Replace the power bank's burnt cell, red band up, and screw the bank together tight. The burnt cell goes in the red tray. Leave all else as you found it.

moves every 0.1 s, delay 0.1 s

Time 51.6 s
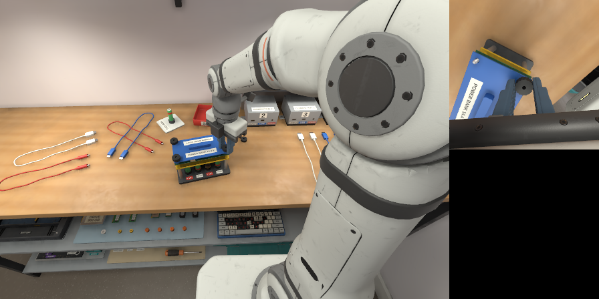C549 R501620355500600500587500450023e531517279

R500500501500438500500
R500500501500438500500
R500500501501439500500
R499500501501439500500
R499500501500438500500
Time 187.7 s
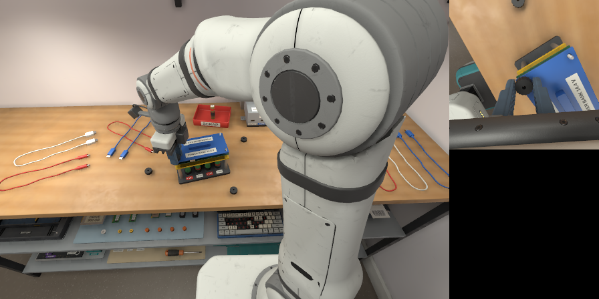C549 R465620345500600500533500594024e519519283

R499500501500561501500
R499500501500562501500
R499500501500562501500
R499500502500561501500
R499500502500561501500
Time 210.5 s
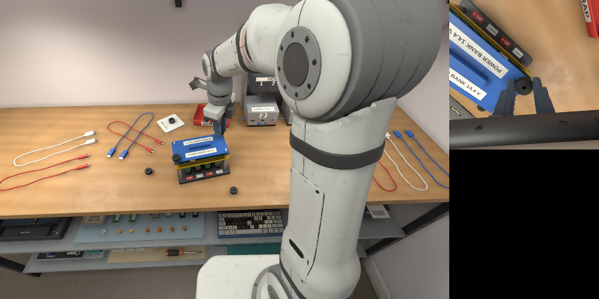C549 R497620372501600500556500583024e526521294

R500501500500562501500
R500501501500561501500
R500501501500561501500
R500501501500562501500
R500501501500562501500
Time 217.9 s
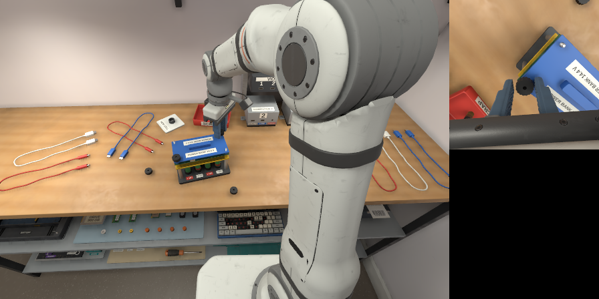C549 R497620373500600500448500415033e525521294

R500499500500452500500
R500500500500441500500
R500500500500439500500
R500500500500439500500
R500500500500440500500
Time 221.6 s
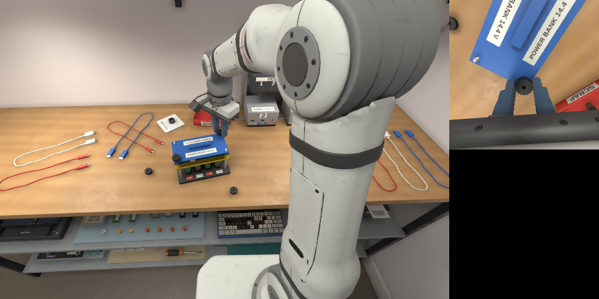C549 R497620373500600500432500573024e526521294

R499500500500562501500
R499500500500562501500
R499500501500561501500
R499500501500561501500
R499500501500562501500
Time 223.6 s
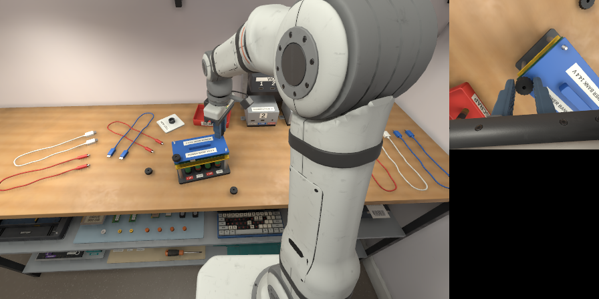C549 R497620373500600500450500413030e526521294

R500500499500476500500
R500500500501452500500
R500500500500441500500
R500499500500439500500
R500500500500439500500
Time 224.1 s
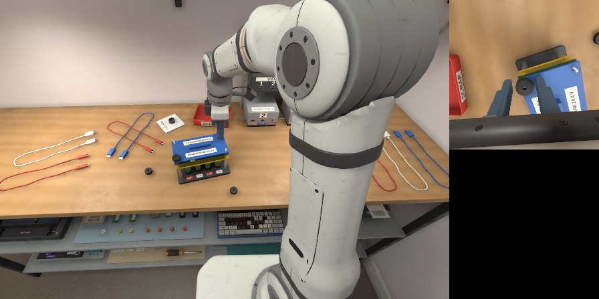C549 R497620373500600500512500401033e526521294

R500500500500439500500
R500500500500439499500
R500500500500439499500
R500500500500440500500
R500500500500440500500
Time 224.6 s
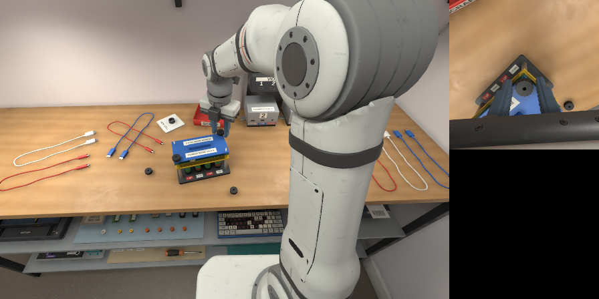C549 R497620373500600500597500477033e526521294

R500499500500439500500
R500499499500439499500
R500500500500439499500
R500500500500439500500
R500500500500439500500
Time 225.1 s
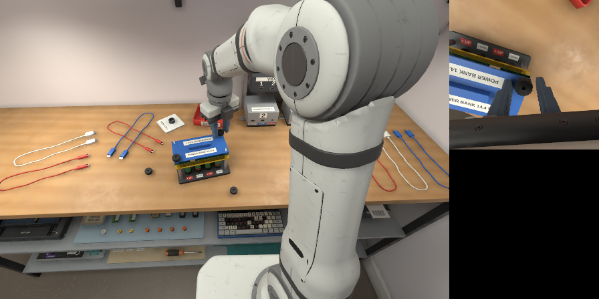C549 R497620373500600500563500577033e526521294

R500500500500439500500
R500500500500439499500
R500500500500440499500
R500499500500440500500
R500499500500439500500
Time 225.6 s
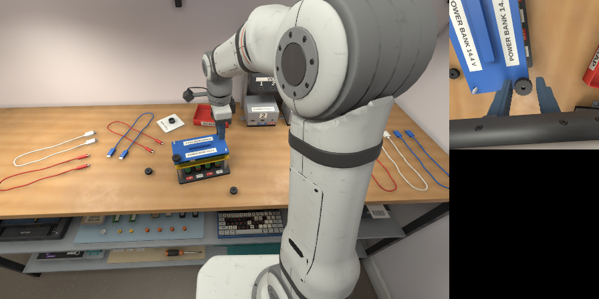C549 R497620373501600500470500595033e525521294

R500500500500439500500
R500500499500439500500
R500500500500439500500
R500500500500443500486
R500500500500463500500
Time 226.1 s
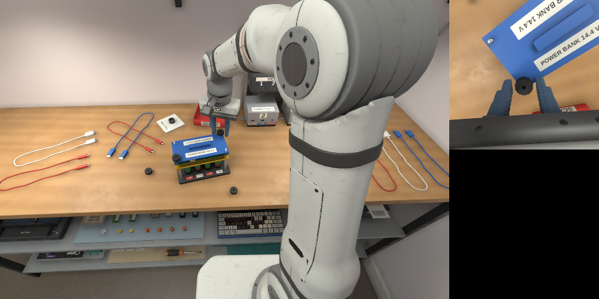C549 R497620373500600500400500506033e526521294

R500500500500484500500
hold
R500500500501499500500
hold
R500500500500500500494
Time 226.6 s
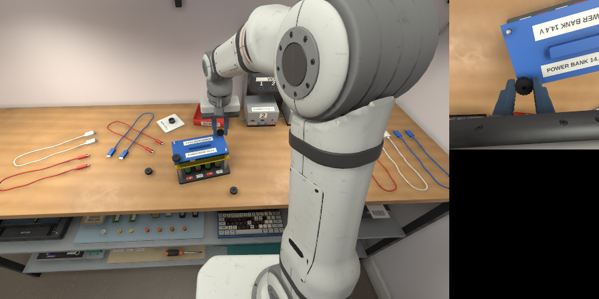C549 R497620373500600500400500491024e526521294

hold
hold
R500500500500525500500
R500500500500550500500
R500500500500560501500
R500500500500561501500
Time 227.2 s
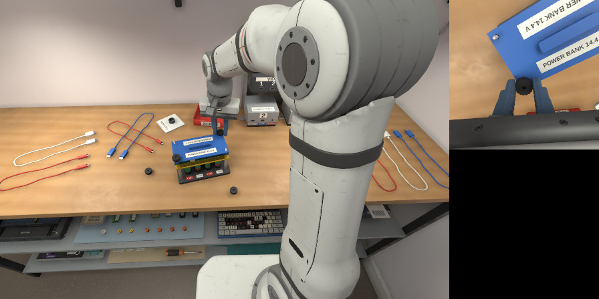C549 R497620373500600500403500526024e526521294

R500500500500562501500
R500500500500562501500
R499500500500561501500
R499500500500561500500
R499500500500561500500
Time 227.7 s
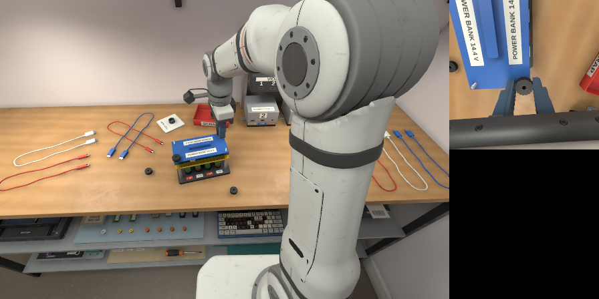C549 R497620372500600500481500598024e526521294

R499500501500562501500
R499500501500562501500
R499500501501561501500
R499500501500561500500
R500500501500562500500
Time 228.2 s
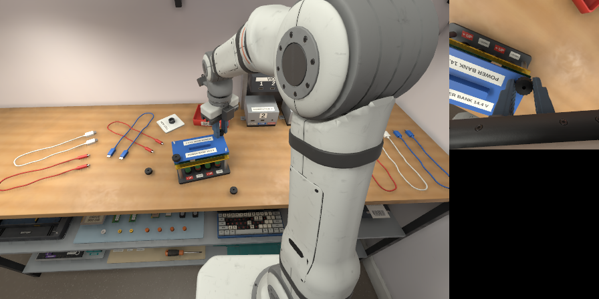C549 R497621372500600500586500551023e525521294

R500500501500562501500
R500500502501561501500
R500500502501561500500
R500500501500562500500
R500500501500562500500
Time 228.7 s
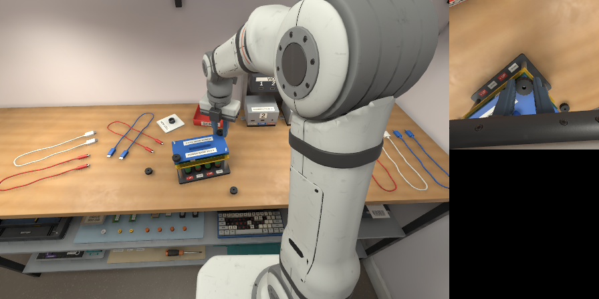C549 R497621372500600500589500454023e526521294

R501500501501561500500
R501500501501561500500
R501500501501561501500
R501500501500562501500
R501500501500557500510
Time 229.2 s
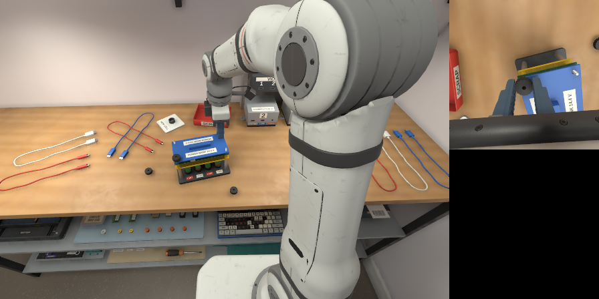C549 R497621372500600500487500401023e526521294

R501500501500535500500
R500500500501508500500
R500500500500476500500
R500499500500452499500
R500500500500441499500
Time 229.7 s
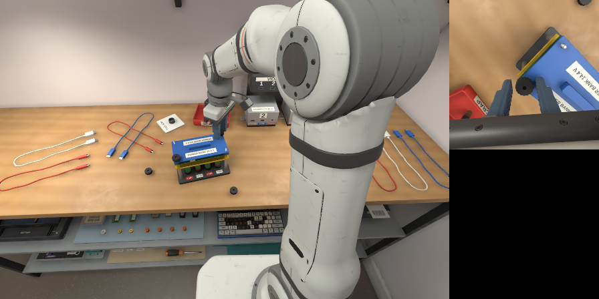C549 R497621373500600500469500405033e526521294

R500500500500439500500
R500500500500439500500
R500500500500439500500
R500499499500439500500
R500499500500440500500
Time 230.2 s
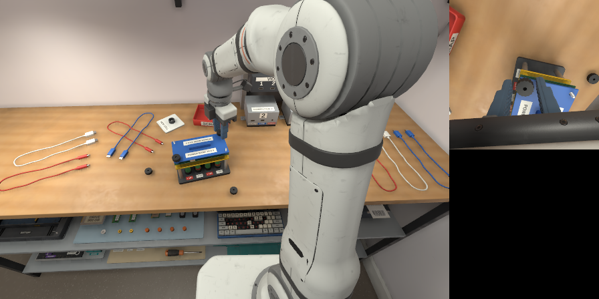C549 R497621373500600500563500422033e526521294

R500500500500440499500
R500500500500439499500
R500500500500439500500
R501500500500439500500
R500500500500439499500
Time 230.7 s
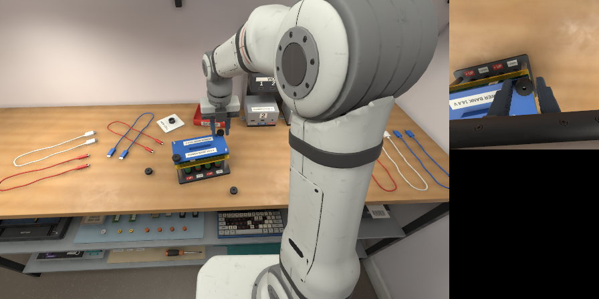C549 R497621373500600500595500532033e526521294

R500500500500439499500
R500500500500439500500
R500500500500439500500
R500499500500440500500
R500499500500440500500
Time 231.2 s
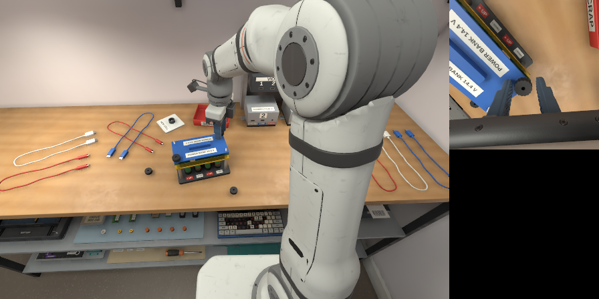C549 R497621373500600500513500599033e526521294

R500500500500439500500
R500500499501439499500
R500500500501439499500
R500499500500439500500
R500500500499439500500
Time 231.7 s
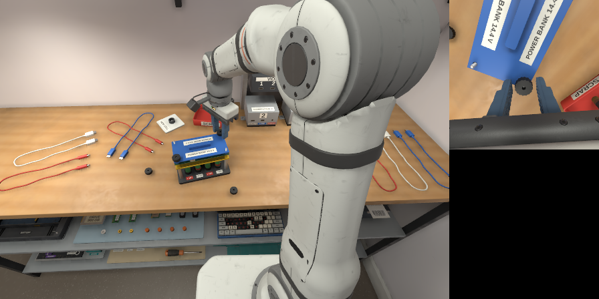C549 R497620373500600500424500565033e526521294

R500500500500443500480
R500500500500463500500
R500500500500484500500
R500500500
hold
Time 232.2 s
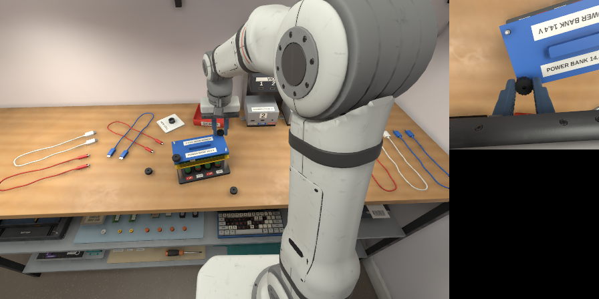C549 R497621373500600500400500492023e526521294

hold
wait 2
R500500500500522500500
R500500500500544500500
R500500500500554500500
R500500500500555500500
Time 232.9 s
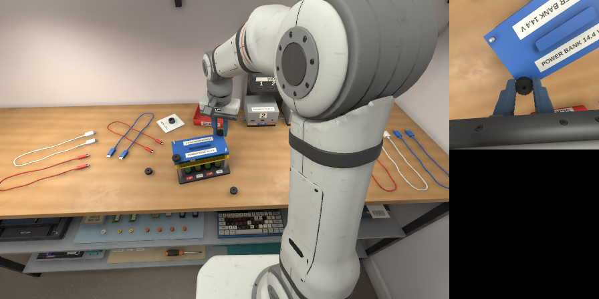C549 R497621373500600500409500541023e526521294

R500500500500556500500
R500500500500556500500
R499500500500555500500
R499500500500555500500
R499500500500555501500
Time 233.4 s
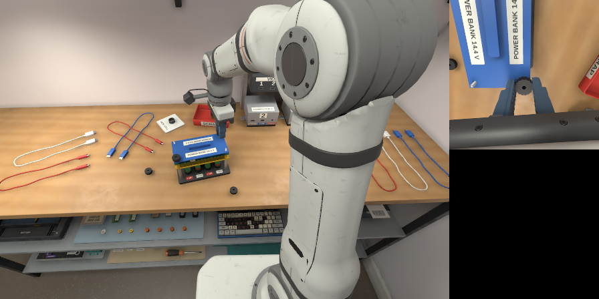C549 R497621372500600500486500599023e525521294

R499500501501555501500
R499500501501555500500
R499500501500556500500
R499500501500556501500
R500500501500555501500
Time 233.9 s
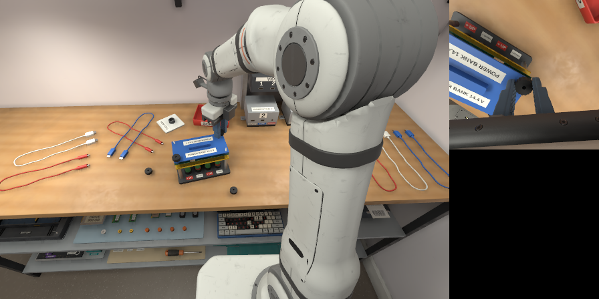C549 R497621372500600500570500571023e525521294

R500500501500555500500
R500500501500555500500
R500500501501555500500
R500500501501554500500
R500500501500546500500
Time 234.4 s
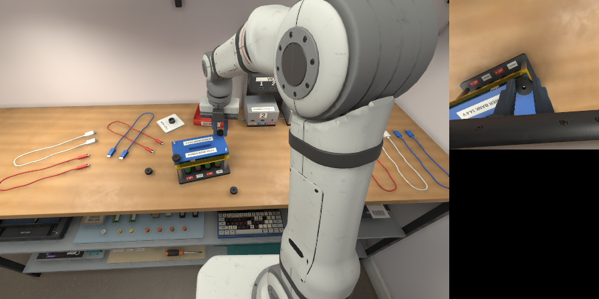C549 R497621372501600500595499470023e526521294

R500500501500538501500
R500500501501534501500
R500500501501533500500
R500500501501532500500
R501500501501533500500
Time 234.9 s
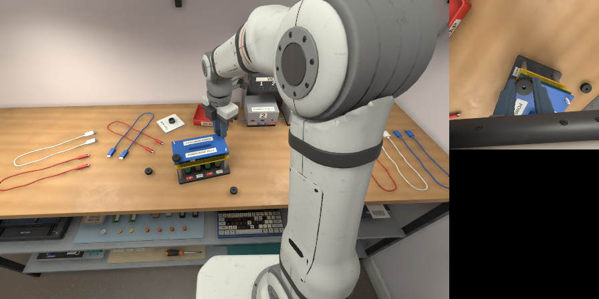C549 R497621372500600500564499423023e525521294

R501500501500533500500
R501500501500531500500
R501500501500524500500
R501500501501517500500
R501500501501513500500
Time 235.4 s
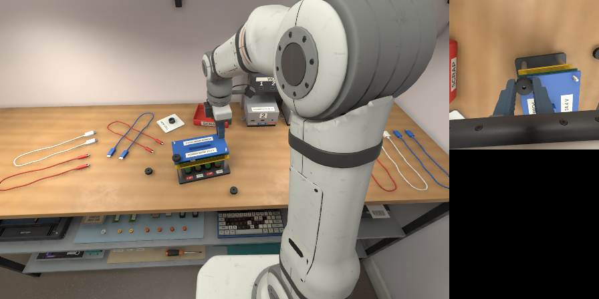C549 R497621372500600500518500402023e526521294

R500500500500498500500
hold
R500500500500496500500
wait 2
R500500500500499500511
hold
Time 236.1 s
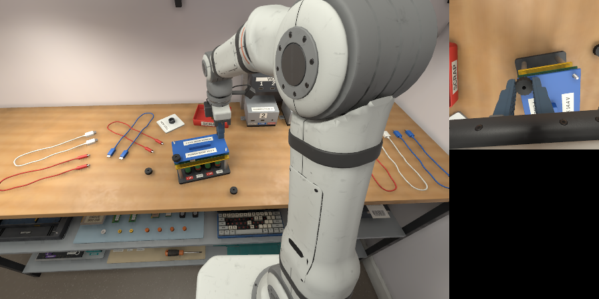C549 R497621372500600500517499401022e525521294

hold
hold
R500498500
R500490499500498500500
R501480496501494500504
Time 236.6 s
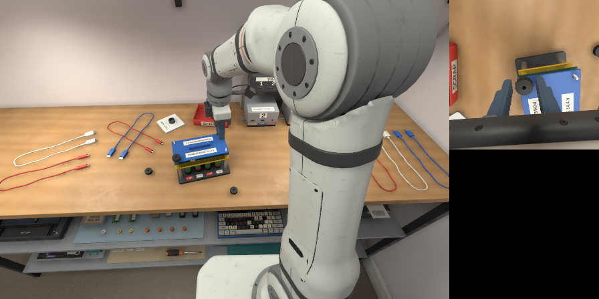C549 R497620372500600499518499402033e526521293

R506482481501483500500
R511490463500471500500
R514496452500464500500
R514499449500462500500
R514501449500462500500
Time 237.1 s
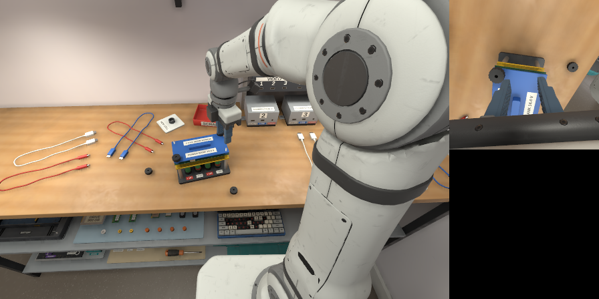C549 R501614359500600501553501415037e531517280

R514504450499461499500
R513515456499460499500
R510529465499459499500
R506542479500462500500
R502547491500468500500
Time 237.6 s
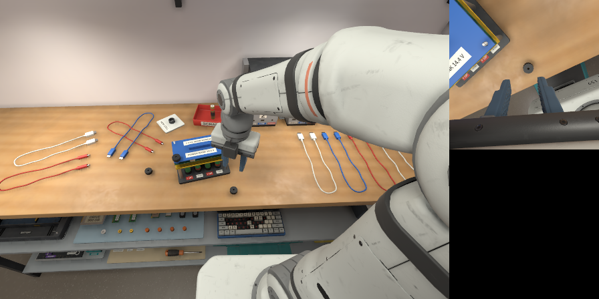C549 R507621336500600500596500471037e538516261

R501541498500477500500
R500530500500484500500
R500516500500491500500
hold
hold
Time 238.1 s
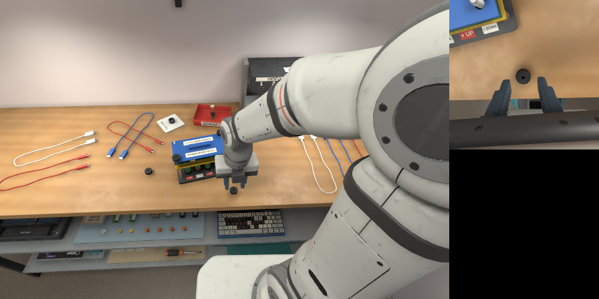C549 R508639333500600500599500511037e534516270

hold
R500508500
R499515500
R499518500
R500515500
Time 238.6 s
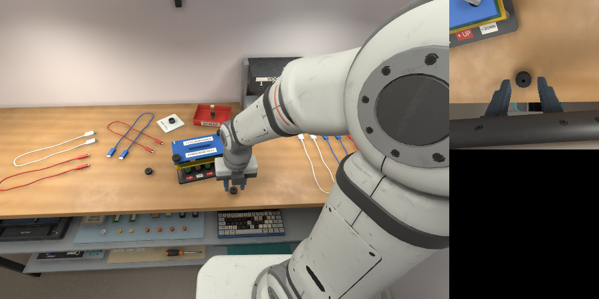C549 R508643333500600500599500511037e532517275

R501509500
R500503500
hold
hold
R500500500500500500481
hold
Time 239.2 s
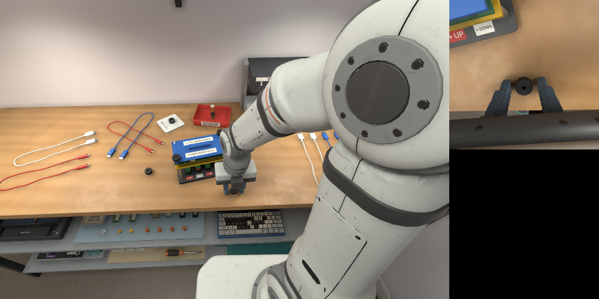C549 R508646333500600500599500511037e531517277

hold
hold
hold
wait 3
R500487500500494499500
R500472500500485499500
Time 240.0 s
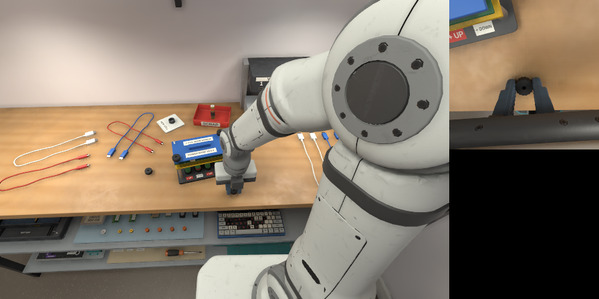C549 R508646333500600500599500511024e531517277

R500457500500470500500
R500450500500456500500
R500451502500449500500
R499458505499446499500
R497470509499445499500
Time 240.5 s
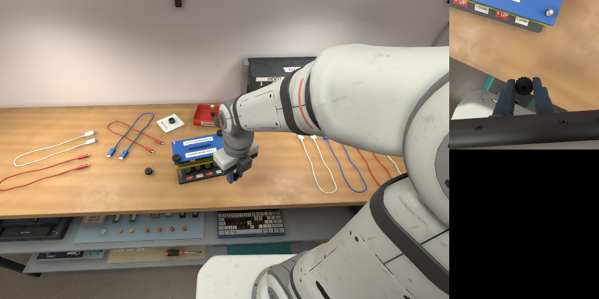C549 R508625333500600501576500565024e538516261

R496480512500444499500
R496488513500444500500
R496491515500444500500
R495494516500444500500
R495497516501444500500
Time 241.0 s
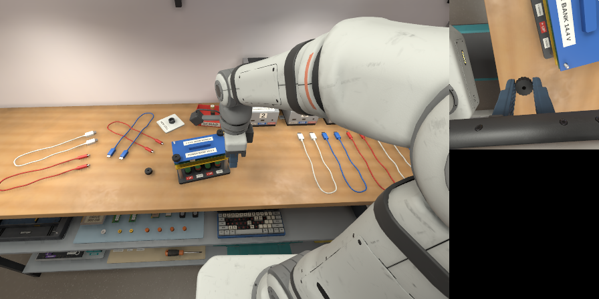C549 R506615339500600500484500599024e537516262

R495499516501444500500
R495500517500445500500
R495500517500445499500
R495500516501446500500
R496500513501456500500
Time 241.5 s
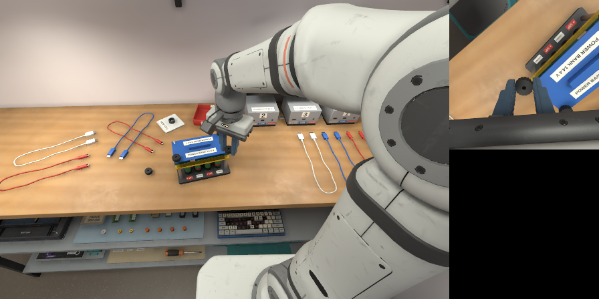C549 R503614348500600499408501539024e534516270

R497500510500468500500
R498500506500482500500
hold
hold
hold
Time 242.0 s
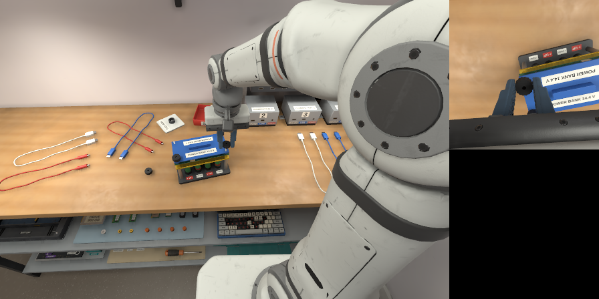C549 R502614353500600500401500490024e533517274

R500503504
R499507508
R499508508
R500507503
R500506500
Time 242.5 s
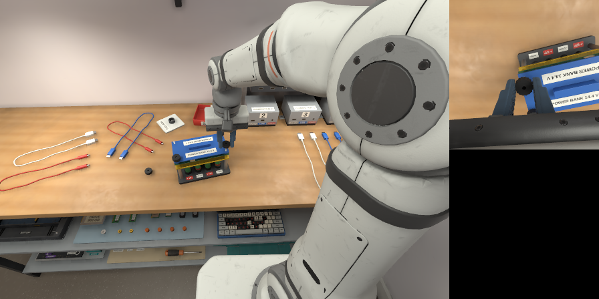C549 R502616355500600500400500490024e532517277

R500507500
R500507500
R500506500
R500504500
hold
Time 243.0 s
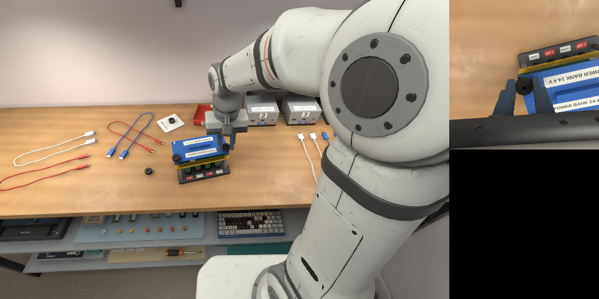C549 R502620355500600500400500490024e531517279

hold
R500501500500525500500
R500501500500550500500
R500501500500560500500
R500501500500561501500
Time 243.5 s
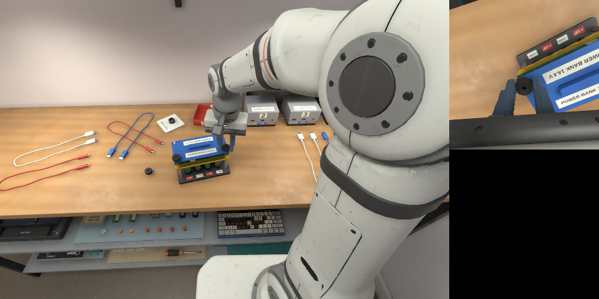C549 R502620355500600500403500524024e531517279

R500501500500562501500
R500501500500562501500
R500501500500562500500
R499501500500562500500
R499501500500562500500
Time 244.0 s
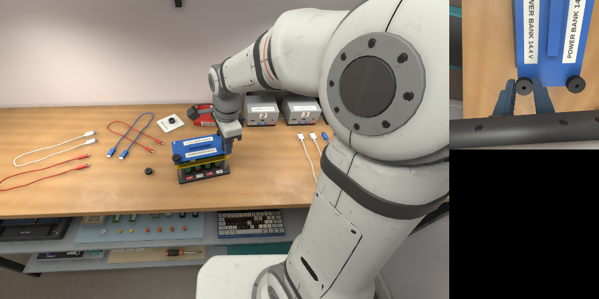C549 R502620355500600500479500598024e531517279

R499501500500562501500
R499501500500562501500
R499501500500563501500
R500501501500563501500
R500501501500562501500
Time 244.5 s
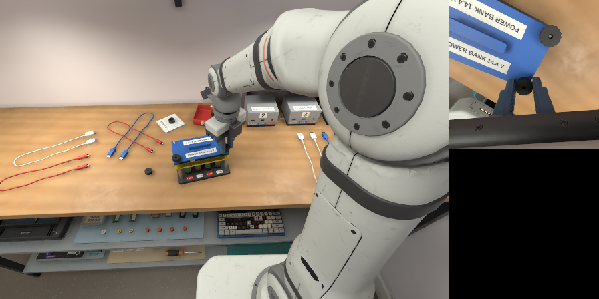C549 R502620355500600500579500561024e531517279

R500501501500562501500
R500501501500562500500
R500501501500562500500
R500501501500562501500
R500501501500562501500
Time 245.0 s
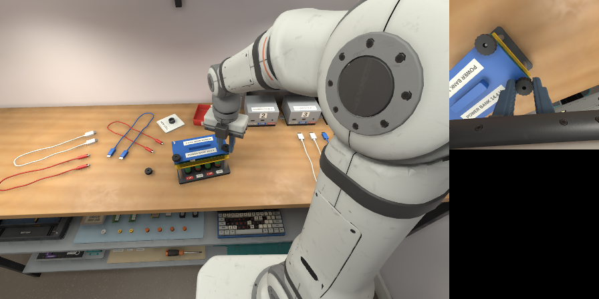C549 R502620355500600500584500446024e531517279

R500501501500562500500
R500501501500562500500
R500501500500562500500
R500501500500562500500
R500501500500558500510
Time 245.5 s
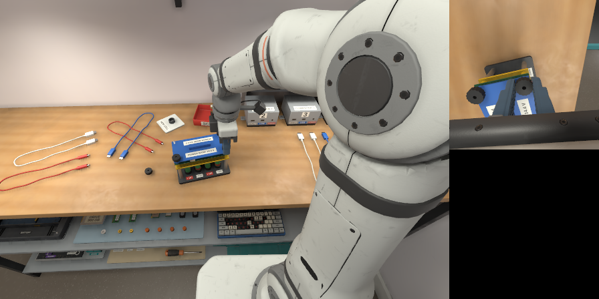C549 R501620355500600500500500400024e531517279

R500500500500536500500
R500500500500508500500
R500500500500476500500
R500499500500453500500
R500499500500442500500
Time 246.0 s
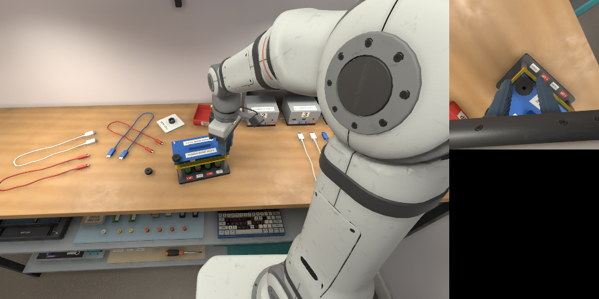C549 R501620355500600499471500404034e531517279

R500500500500439500500
R500500500500439500500
R500500500500439500500
R500500500500439500500
R501500500500439500500
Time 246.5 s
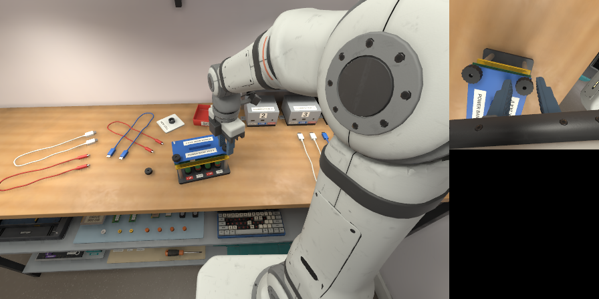C549 R501620355500600500564500423034e531517279

R501500500500440500500
R500500500500440500500
R500500500500439500500
R500499500500439499500
R500499500500439499500
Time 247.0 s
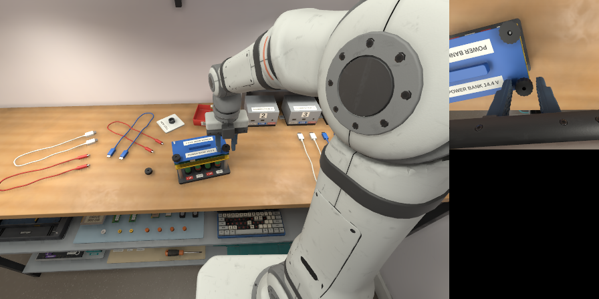C549 R502620355500600500597500523034e531517279

R499500500500439500500
R500500500500439500500
R501500500500439500500
R500500500500439500500
R500500500500440500500
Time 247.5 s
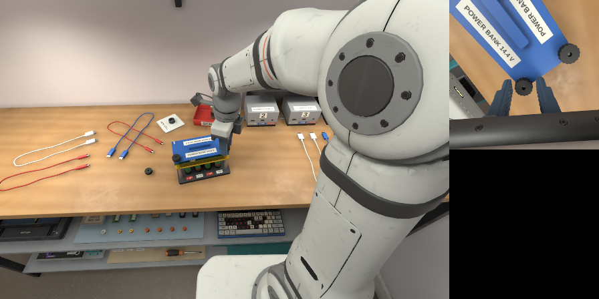C549 R502620355500600500523500597034e531517279

R500500500501440500500
R500500499501439500500
R500500500500439499500
R500500500500439499500
R500500500500439500500
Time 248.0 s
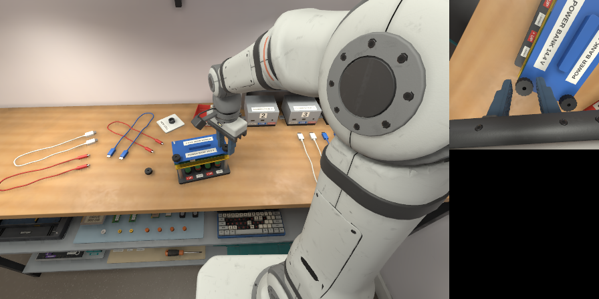C549 R502620355500600500423500564034e531517279

R500499500500443500485
R500499500500463500500
R500500500500484500500
hold
R500500500500499500500
